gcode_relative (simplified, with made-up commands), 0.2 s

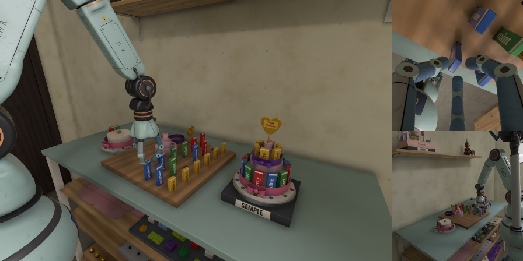R 345 -75 956, -1 0 -100, -3 -100 0, 28, tips 0 -22 146, 18 11 146, -19 11 146. Base. Camera -73 -555 1286, 79 51 -34, 55 -84 0

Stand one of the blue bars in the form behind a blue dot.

G91 G1 X-0.2 Y-0.2 Z-9.5 A0.0 B0.0 C0.0 S19.8
M100 (thumb) 0.0 5.7 0.6
M100 (index) -4.0 -3.4 0.1
M100 (middle) 5.0 -3.5 0.1
